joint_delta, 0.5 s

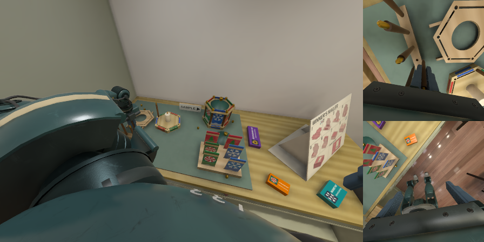R joints 120 41 -88 119 -60 97 -99, 330 -125 398, 0 0 -100, 0 -100 0, 110. L joints 108 119 -123 101 -102 75 -98, 199 600 95, 0 1 -100, 99 11 0, 10. Torso joints 482. Base. Head 48 44. Camera 85 61 594, 48 54 -69, 74 -67 0

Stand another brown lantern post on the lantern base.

L514344545445569559575490 B500500500
